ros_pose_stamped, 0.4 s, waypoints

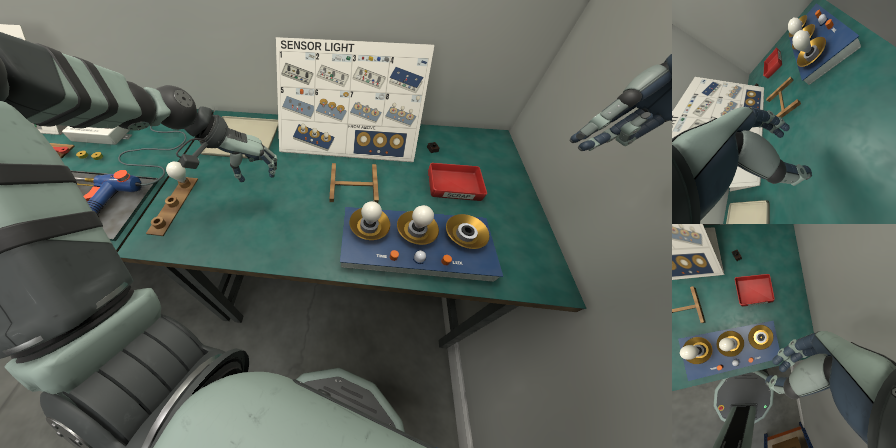R 508 -159 342, -42 55 -72, 58 -45 -68, 15, tips 12 25 104, 20 53 105, 5 53 105, -8 34 56. L 470 369 118, 1 0 -100, -63 77 -1, 55, tips 13 -5 105, 20 -73 105, 5 -73 105, -8 -34 55. Base. Head 22 54. Camera 122 29 548, 54 22 -81, 37 -93 0
right_pose: {position: {x: 0.5078, y: -0.1594, z: 0.3415}, orientation: {x: -0.846, y: -0.380, z: 0.082, w: 0.364}}
right_gripper: {position: 0.0152}
right_thumb: {thumb_x: 0.0125, thumb_y: 0.0254, thumb_z: 0.1045}
right_index: {index_x: 0.0201, index_y: 0.0530, index_z: 0.1052}
right_middle: {middle_x: 0.0050, middle_y: 0.0533, middle_z: 0.1055}
right_ring: {ring_x: -0.0083, ring_y: 0.0339, ring_z: 0.0555}
left_pose: {position: {x: 0.4703, y: 0.3689, z: 0.1183}, orientation: {x: -0.337, y: 0.941, z: -0.003, w: 0.004}}
left_gripper: {position: 0.0552}
left_thumb: {thumb_x: 0.0129, thumb_y: -0.0054, thumb_z: 0.1046}
left_index: {index_x: 0.0201, index_y: -0.0729, index_z: 0.1050}
left_middle: {middle_x: 0.0053, middle_y: -0.0735, middle_z: 0.1054}
left_ring: {ring_x: -0.0082, ring_y: -0.0340, ring_z: 0.0553}
base: {forward: 0.0000, left: 0.0000, turn_left: 0.000}
head: {pan: 0.384, tilt: 0.944}

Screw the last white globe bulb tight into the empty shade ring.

right_pose: {position: {x: 0.5078, y: -0.1592, z: 0.3415}, orientation: {x: -0.846, y: -0.380, z: 0.082, w: 0.364}}
right_gripper: {position: 0.0154}
right_thumb: {thumb_x: 0.0125, thumb_y: 0.0250, thumb_z: 0.1044}
right_index: {index_x: 0.0202, index_y: 0.0529, index_z: 0.1053}
right_middle: {middle_x: 0.0050, middle_y: 0.0533, middle_z: 0.1054}
right_ring: {ring_x: -0.0083, ring_y: 0.0339, ring_z: 0.0551}
left_pose: {position: {x: 0.4596, y: 0.5178, z: 0.1055}, orientation: {x: -0.431, y: 0.902, z: -0.001, w: 0.002}}
left_gripper: {position: 0.0551}
left_index: {index_x: 0.0201, index_y: -0.0730, index_z: 0.1049}
left_middle: {middle_x: 0.0049, middle_y: -0.0743, middle_z: 0.1054}
left_ring: {ring_x: -0.0081, ring_y: -0.0336, ring_z: 0.0551}
base: {forward: -0.0001, left: -0.0001, turn_left: 0.000}
